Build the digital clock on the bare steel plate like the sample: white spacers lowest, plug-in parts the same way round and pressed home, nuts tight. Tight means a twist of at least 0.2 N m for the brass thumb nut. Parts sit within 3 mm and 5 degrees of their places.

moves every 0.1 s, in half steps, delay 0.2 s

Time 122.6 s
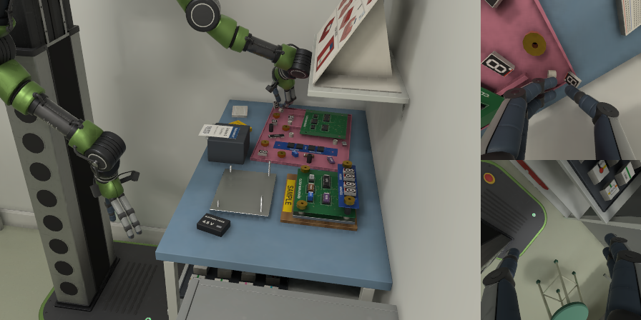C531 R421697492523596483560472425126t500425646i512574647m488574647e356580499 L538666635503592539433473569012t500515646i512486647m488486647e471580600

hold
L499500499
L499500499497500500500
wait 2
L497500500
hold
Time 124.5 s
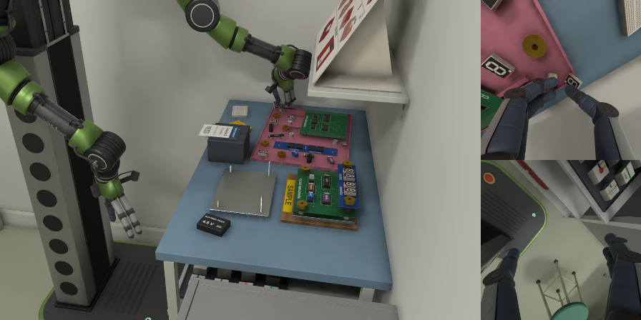C531 R421697492523596483560472425126t500425646i512574647m488574647e356580499 L538667634504592538434474570012t500515646i512486646m488486647e471580600

L504498493
L504498493
L504498493
L504500493
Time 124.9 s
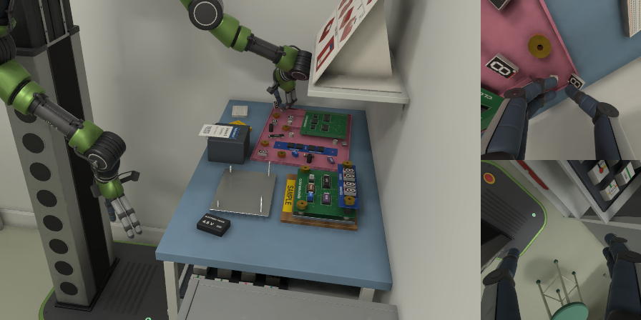C531 R421697492523596483560472425126t500425646i512574647m488574647e356580499 L539667633503592539433473569012t500515646i512486647m488486647e474578600

L504500493
L504500493
hold
L500500497
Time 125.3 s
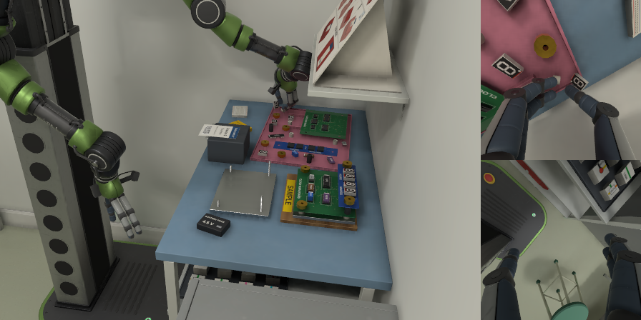C531 R421697492523596483560472425126t500425646i512574647m488574647e356580499 L540667632503592539433473569012t500515646i512486646m488486647e476577599

hold
hold
hold
hold
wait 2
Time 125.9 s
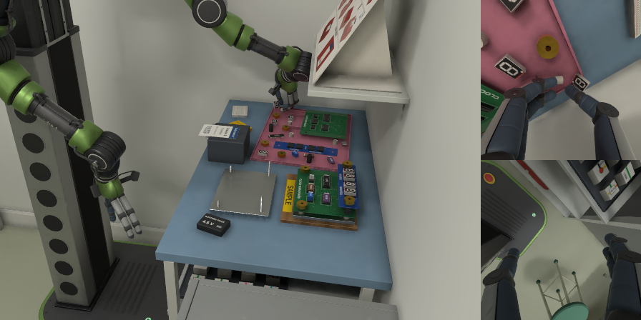C531 R421697492523596483560472425126t500425646i512574647m488574647e356580499 L540668632503592539433473569012t500515646i512486647m488486647e476577599

L500492497t500497499i500502499m500502499
L500486497497500500500t500490496i500507497m500507497
L497484500489504503500t500496498i500503499m500503499
L493488507477506506500t500491496i500508498m500508498
L490494510469508508500t500505503i500498502m500498502
L490498510463508511500t500498500i500501500m500501500
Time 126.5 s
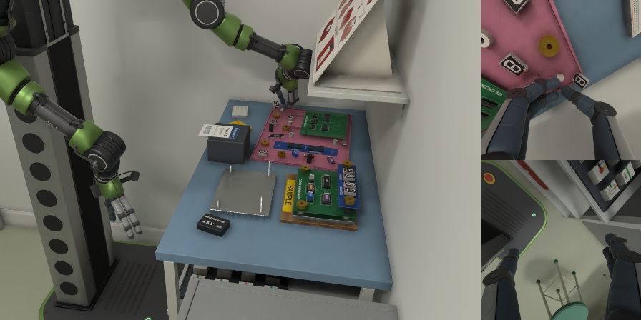C531 R421697492523596483560472425126t500425646i512574647m488574647e356580499 L540666631502594533435476572000t500508643i512491645m488491645e473579600

L491502508462508513500t500506503i500496502m500496502
L493504507463508511500
L493508507475506508500
L493512504
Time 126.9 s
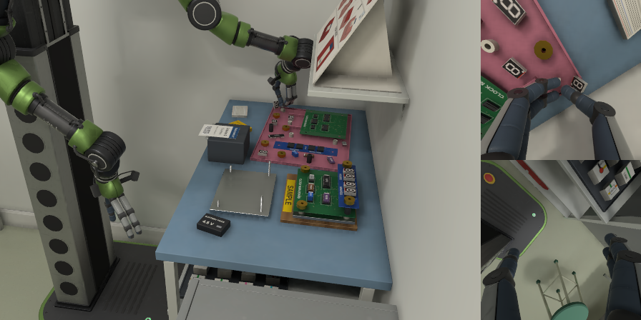C531 R421697492523596483560472425126t500425646i512574647m488574647e356580499 L539666633497599512439488579004t500511645i512489646m488489646e472579604

L494512503
L497512500
hold
hold
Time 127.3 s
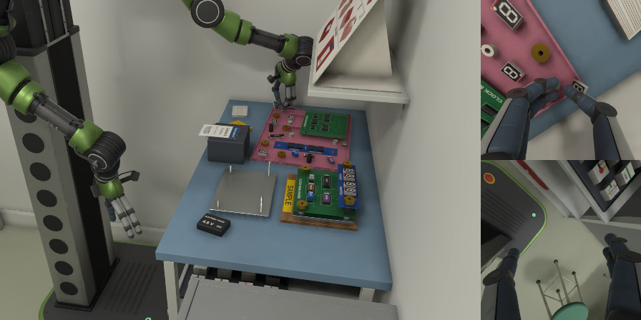C531 R421697492523596483560472425126t500425646i512574647m488574647e356580499 L538668633495600507441491580007t500513645i512489647m488489647e473578606

hold
hold
L500502500
L499504499
hold
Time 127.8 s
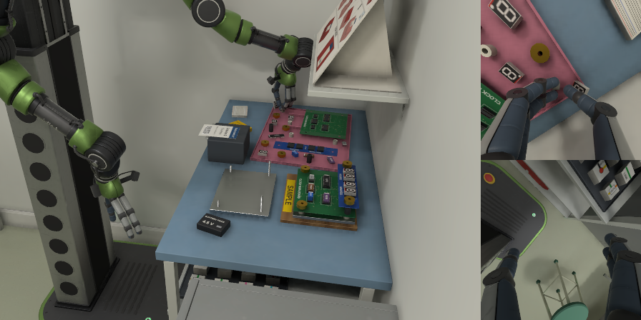C531 R421697492523596483560472425126t500425646i512574647m488574647e356580499 L538669633495600507441491580007t500513645i512489647m488489647e474578606

L499504499i500499500m500499500
hold
hold
Li500497501m500497501
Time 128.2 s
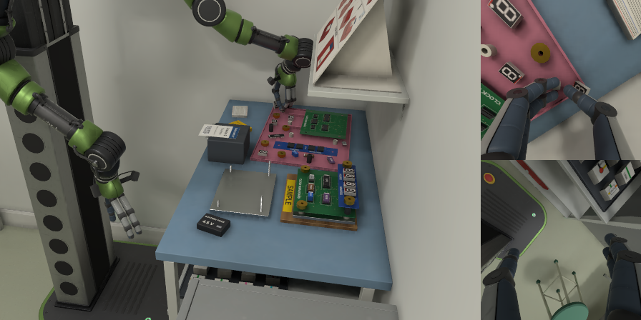C531 R421697492523596483560472425126t500425646i512574647m488574647e356580499 L538670633495600507441491580006t500513645i512490646m488489646e475577606

L497500500
hold
L499502499i500496502
L500502497500498500500m500498501
L501502496i500496502
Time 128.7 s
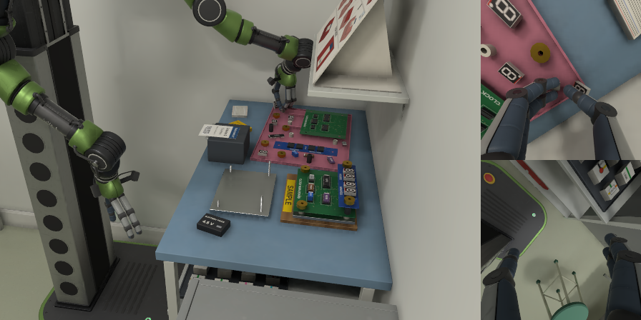C531 R421697492523596483560472425126t500425646i512574647m488574647e356580499 L538670633495600507441491580007t500513645i512489646m488488646e475577606

L501502493m500498501
L503502492i500495502
L504502490
L503502492i500494502
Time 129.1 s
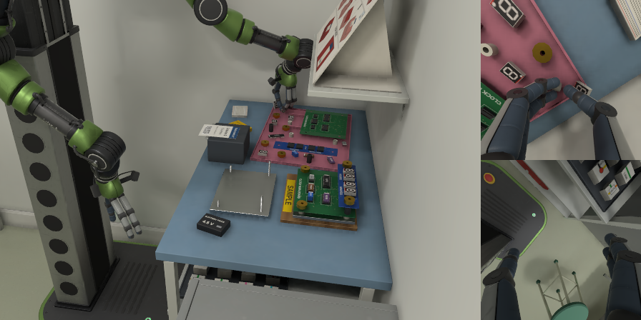C531 R421697492523596483560472425126t500425646i512574647m488574647e356580499 L539670632495600507440491580007t500513645i512490646m488487647e476576606

L503502492i500493503
L503502494i500496502m500501500
L503500494i500502499
Lm500502499
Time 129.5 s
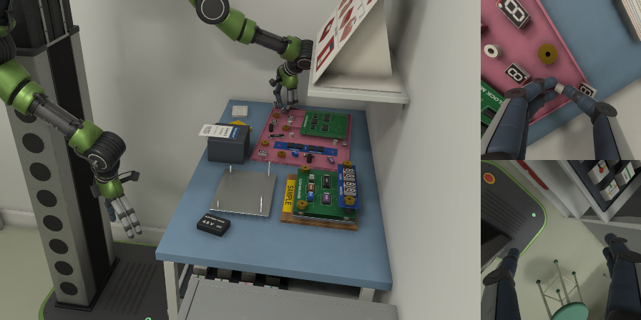C531 R422697492523596483560472425126t500425646i512574647m488574647e356580499 L540670631495600507440491580010t500513645i512484648m488486647e477575605

hold
Li500502499
Li500501500
hold
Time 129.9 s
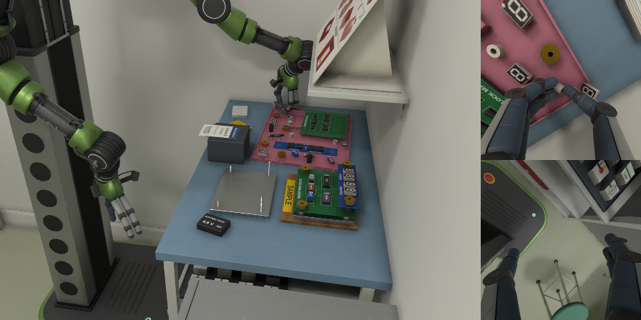C531 R421697492523596483560472425126t500425646i512574647m488574647e356580499 L540670630495600507440491580008t500513645i512487647m488488646e478575605

hold
hold
hold
hold
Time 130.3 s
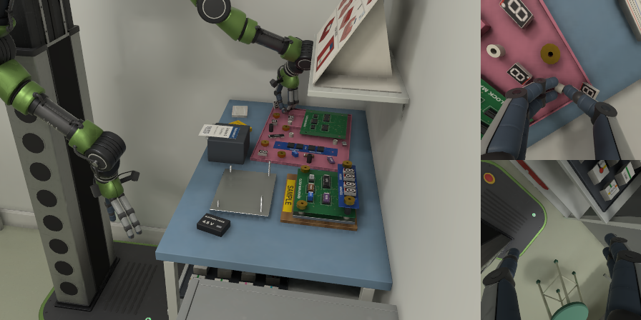C531 R421697492523596483560472425126t500425646i512574647m488574647e356580499 L540670630495600507440491580008t500513645i512488647m488488646e478575605

hold
hold
L499498499499500499500t500506500i500495500m500494500
L499498499497502497500t500507500i500494500m500493500
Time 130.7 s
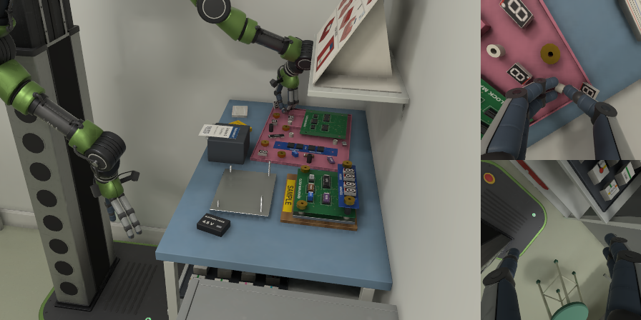C531 R421697492523596483560472425126t500425646i512574647m488574647e356580499 L540670630495600507440491580008t500513646i512488647m488488646e478575605

L500498497494502494500
L500498497494502494500
L499498496493500496500
L500498497493500496500
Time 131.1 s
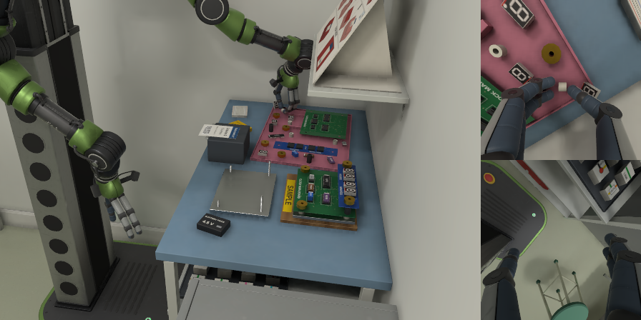C531 R421697492523596483560472425126t500425646i512574647m488574647e356580499 L540670630497600504441495580020t500519646i512482647m488481646e476577605

L500498497494500494500
L500500497496500496500
L499500499497500497500
L499498499
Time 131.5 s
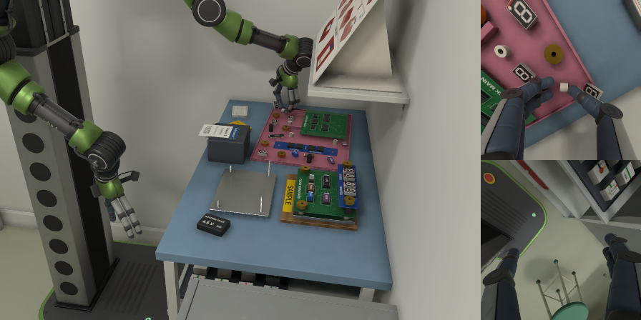C531 R421697492523596483560472425126t500425646i512574647m488574647e356580499 L541670630500600501441499580021t500520646i512482647m488481646e474578606

hold
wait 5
L496500501t500495500i500506500m500505500
L494502506
L493502507t500495500i500506500
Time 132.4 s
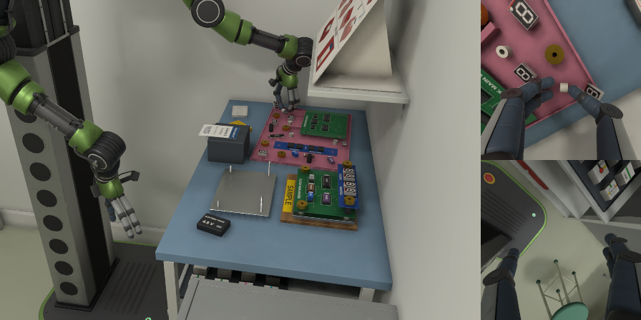C531 R421697492523596483560472425126t500425646i512574647m488574647e356580499 L541670629500600500441500580019t500519646i512483647m488482646e473578606

L493502507t500495500i500506500m500505500
Lt500495500i500506500m500505500
Lt500495500i500506500m500505500
Lt500499500i500504500m500501500
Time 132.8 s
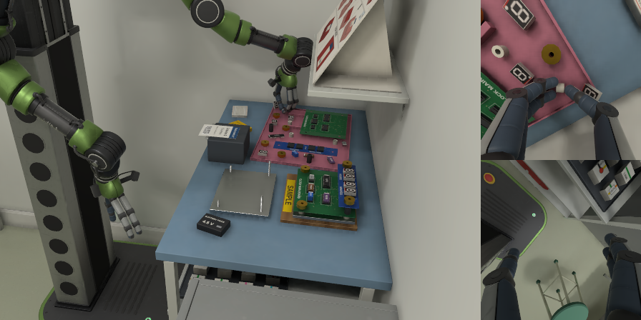C531 R421697492523596483560472425126t500425646i512574647m488574647e356580499 L540671630500600500441500580008t500513646i512489647m488487647e473579606

Lt500496498i500502498m500503498
Lt500493496i500503497m500506497
Lt500491496i500504498m500508497
L497498500t500493497
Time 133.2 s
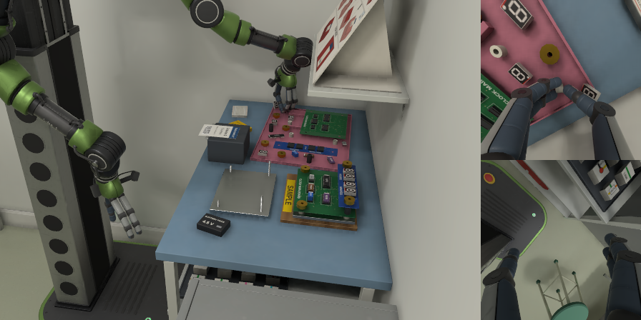C531 R421697492523596483560472425126t500425646i512574647m488574647e356580499 L540671631500600500441500580003t500511645i512493646m488488647e473579606

Lm500508497
Li500503499m500509497
hold
hold
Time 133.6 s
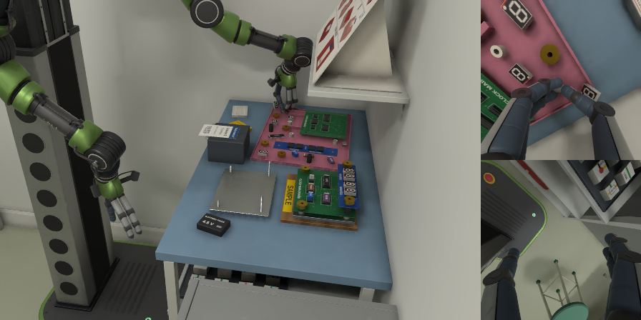C531 R421697492523596483560472425126t500425646i512574647m488574647e356580499 L540671631500600500441500580000t500509644i512495646m488488647e472579606

Lt500494498i500504498m500506498
hold
hold
Lt500498499i500502499m500503499
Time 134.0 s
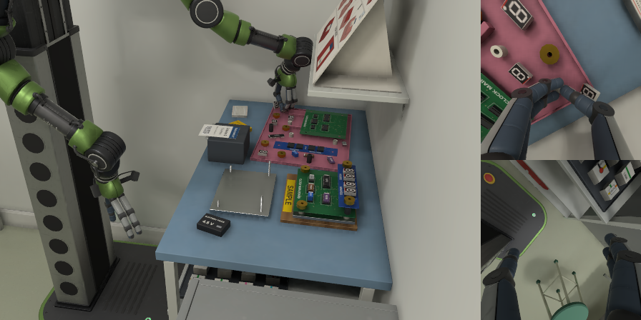C531 R421697492523596483560472425126t500425646i512574647m488574647e356580499 L540671631500600500441500580000t500507643i512496645m488491646e472579606

Lt500501500i500500501m500501500
Lt500502500i500498500m500499500
Lt500503500i500497500m500497500
Lt500504500i500495500m500495500
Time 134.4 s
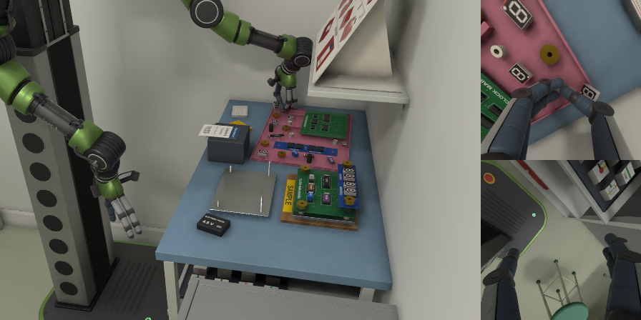C531 R421697492523596483560472425126t500425646i512574647m488574647e356580499 L540671631500600500441500580000t500508644i512495646m488490646e472579606

Lt500509501i500488501m500491500
Lt500510501i500486501m500490500
Lt500507501i500486501m500491500
Lt500503501i500495501m500498501
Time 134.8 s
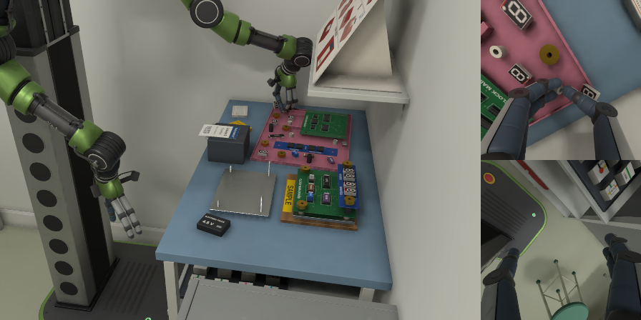C531 R421697492523596483560472425126t500425646i512574647m488574647e356580499 L540671631500600500441500580015t500516644i512486646m488483646e472579606

Lt500501501i500500501m500502501
Lm500503500
hold
hold
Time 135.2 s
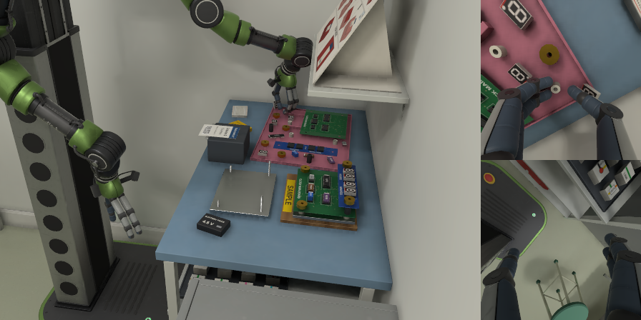C531 R421697492523596483560472425126t500425646i512574647m488574647e356580499 L540671631500600500441500580022t500519645i512480647m488480647e472579606

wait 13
L501500499
L503500497
L503502497
L501504499
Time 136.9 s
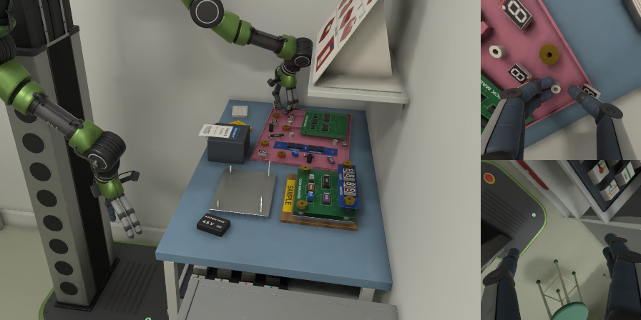C531 R421697492523596483560472425126t500425646i512574647m488574647e356580499 L540671630500600500441500580021t500519645i512481647m488482646e473578606

L500506500
hold
L497504500
hold
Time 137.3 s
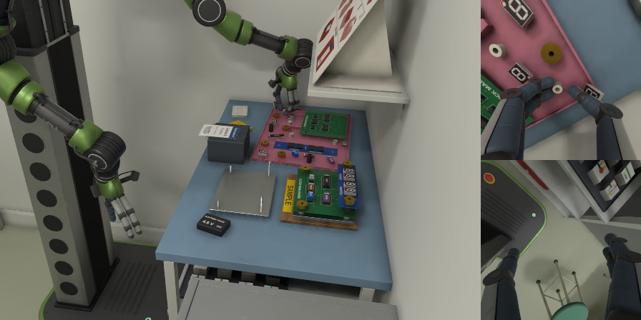C531 R421697492523596483560472425126t500425646i512574647m488574647e356580499 L541672630500600500441500580021t500519645i512482647m488482646e474577606

hold
hold
hold
hold
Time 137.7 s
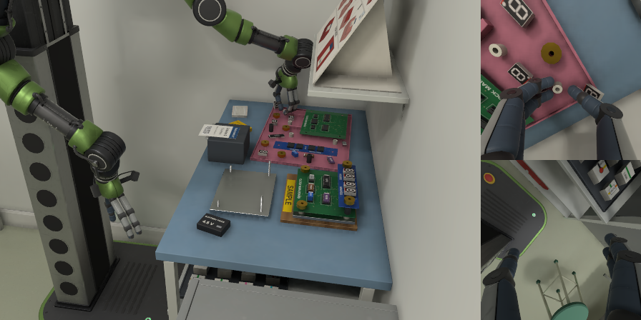C531 R421697492523596483560472425126t500425646i512574647m488574647e356580499 L541672630500600500441500580021t500519645i512482647m488482646e475577607

Lt500501500
hold
hold
Li500499500
hold
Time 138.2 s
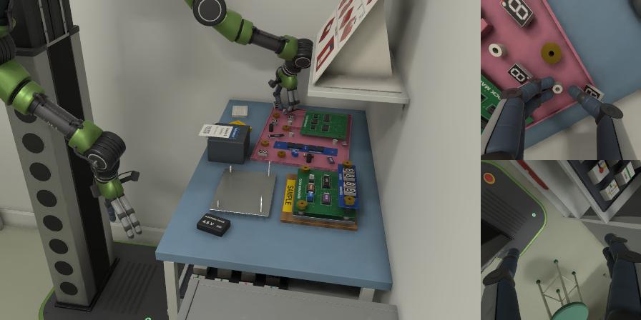C531 R421697492523596483560472425126t500425646i512574647m488574647e356580499 L541672630500600500441500580021t500520645i512482647m488482646e475577607

hold
hold
hold
hold
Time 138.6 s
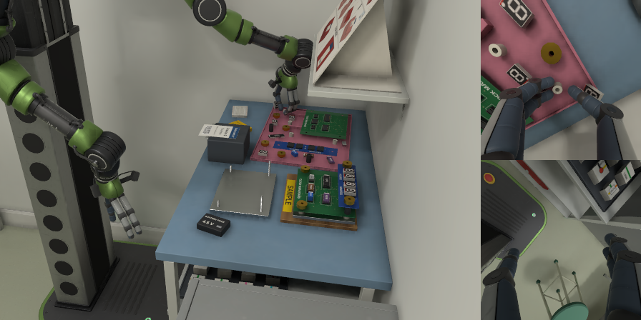C531 R421697492523596483560472425126t500425646i512574647m488574647e356580499 L541672630500600500441500580021t500519645i512482646m488482646e475577607

Lt500501501
hold
hold
hold
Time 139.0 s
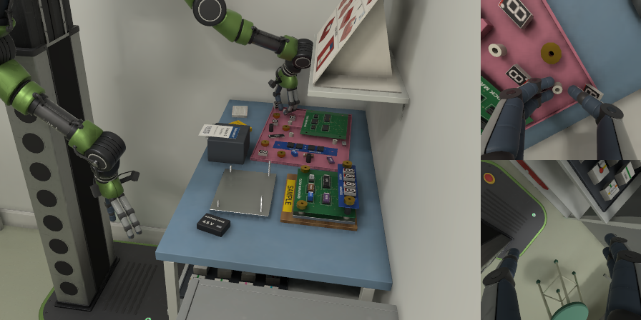C531 R421697492523596483560472425126t500425646i512574647m488574647e356580499 L541672630500600500441500580021t500519645i512482646m488482646e475577606

hold
hold
hold
hold
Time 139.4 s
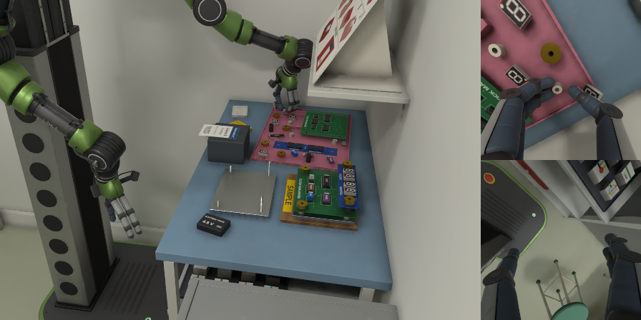C531 R421697492523596483560472425126t500425646i512574647m488574647e356580499 L541672630500600500441500580020t500519645i512481646m488482646e475577606

hold
hold
hold
Lt500502501
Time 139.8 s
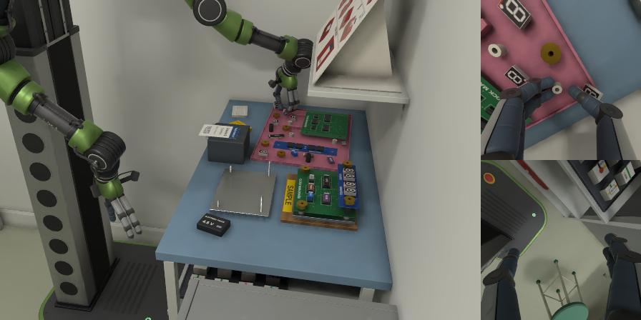C531 R421697492523596483560472425126t500425646i512574647m488574647e356580499 L541672630500600501441500580020t500519645i512481646m488482646e475577606

hold
Lt500501501i500501500
Lt500495500i500505500m500504500
L497506500
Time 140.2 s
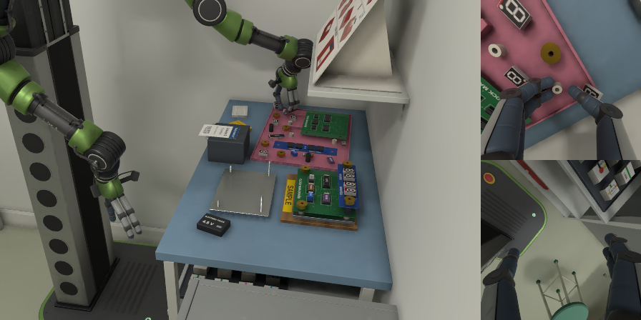C531 R421697492523596483560472425126t500425646i512574647m488574647e356580499 L541672630500600501441500580021t500519646i512481646m488482646e475577606

Lt500494500i500505500m500504500
Lt500495500i500505500m500504500
Lt500495500i500505500m500504500
Lt500495500i500505500m500504500
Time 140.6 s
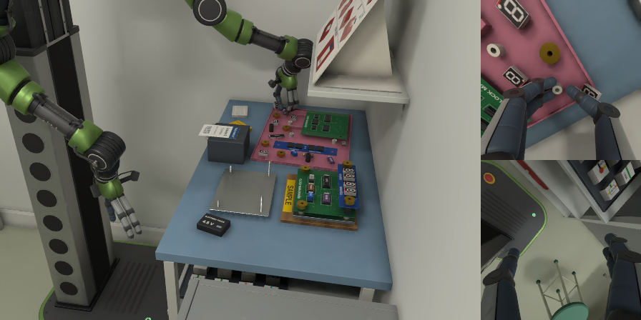C531 R421697492524596483560472425126t500425646i512574647m488574647e356580499 L540672631500600501440499580011t500515646i512487647m488486646e475577607

Lt500495500i500505500m500504500
Lt500499500i500501500m500500501
R500500500 Lt500496498i500502499m500502499
Lt500493497i500504498m500505498
